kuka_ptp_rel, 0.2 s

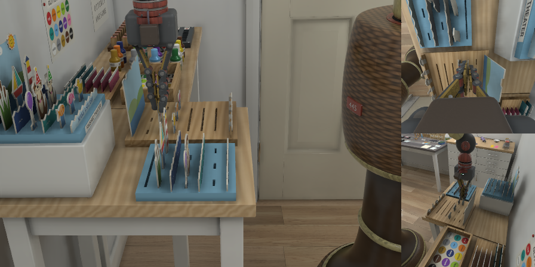R joints -1 30 28 82 0 40 -71, 655 10 886, -1 0 -100, 95 -31 0, 1. Torso joints 250. Camera 808 943 1261, -22 -87 -43, -96 26 -4

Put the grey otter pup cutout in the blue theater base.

PTP_REL {A1 -0.20, A2 -2.61, A3 -1.17, A4 0.84, A5 0.01, A6 2.94, A7 0.19}
GRIP(0.0)
